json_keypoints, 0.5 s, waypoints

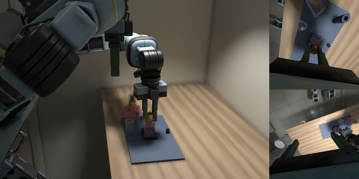R 393 -204 1156, 0 0 -100, 0 100 0, 110. L 511 6 898, 0 0 -100, 97 26 0, 24. Camera 407 -935 1379, 5 93 -38, 100 -5 0
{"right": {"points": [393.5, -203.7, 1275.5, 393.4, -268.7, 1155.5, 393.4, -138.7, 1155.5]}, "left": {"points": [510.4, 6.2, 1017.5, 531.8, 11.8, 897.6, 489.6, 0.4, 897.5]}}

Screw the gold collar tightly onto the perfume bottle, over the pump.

{"right": {"points": [393.4, -203.7, 1275.7, 393.3, -268.7, 1155.6, 393.3, -138.7, 1155.7]}, "left": {"points": [510.5, 5.8, 1017.4, 521.8, -6.7, 897.3, 499.6, 19.1, 897.4]}}
